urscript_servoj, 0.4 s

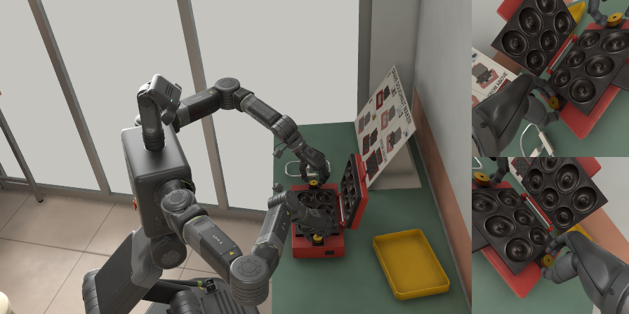R joints 99 77 -101 132 53 -66 66, 423 -286 88, 0 0 -100, 100 -1 0, 32, tips 15 23 124, 24 70 125, 6 70 125, -10 40 61, -21 39 56. L joints 93 21 -92 93 68 -56 33, 520 -47 88, 0 1 -100, -70 72 1, 33, tips 15 -22 124, 24 -71 125, 6 -71 125, -10 -41 65, -22 -39 57. Torso joints 236. Base. Camera -36 -1360 1372, 17 76 -62, 94 -31 -12
servoj([1.7339, 1.3355, -1.7571, 2.3090, 0.9228, -1.1485, 1.1445]) # right
rq_move(169) # right
set_thumb([0.015, 0.023, 0.124]) # right
set_index([0.024, 0.070, 0.125]) # right
set_middle([0.006, 0.070, 0.125]) # right
set_ring([-0.010, 0.040, 0.061]) # right
set_little([-0.021, 0.039, 0.056]) # right
servoj([1.6209, 0.3601, -1.5998, 1.6317, 1.1898, -0.9788, 0.5828]) # left
rq_move(166) # left
set_thumb([0.015, -0.022, 0.124]) # left
set_index([0.024, -0.071, 0.125]) # left
set_middle([0.006, -0.071, 0.125]) # left
set_ring([-0.010, -0.041, 0.065]) # left
set_little([-0.022, -0.039, 0.057]) # left
set_torso([0.236])
set_base([0.000, 0.000, 0.0000])

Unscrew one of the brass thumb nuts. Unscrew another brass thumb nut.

servoj([1.6843, 1.0763, -1.7008, 2.2814, 0.9030, -1.7105, 1.9126]) # right
rq_move(170) # right
set_thumb([0.015, 0.024, 0.124]) # right
set_ring([-0.010, 0.040, 0.064]) # right
set_little([-0.021, 0.039, 0.059]) # right
servoj([1.5335, 0.3121, -1.4511, 1.3436, 1.7587, -1.0580, -0.5694]) # left
set_thumb([0.016, -0.023, 0.125]) # left
set_little([-0.022, -0.039, 0.059]) # left
set_base([0.000, 0.000, 0.0001])
